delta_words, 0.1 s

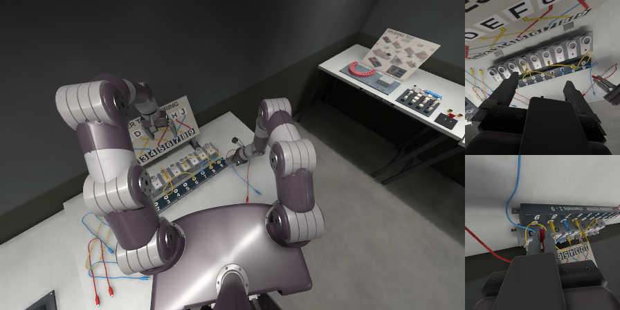R -22 785 448, -65 75 11, -37 -19 -91, 11. L -317 572 465, 0 100 0, 99 0 15, 94. Base. Camera 907, 0 85 53, 100 0 0

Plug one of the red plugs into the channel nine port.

R left 11 down 3 away 18 tipaway 9 ccw 6 tipleft 1 close 11 L right 0 B500500500
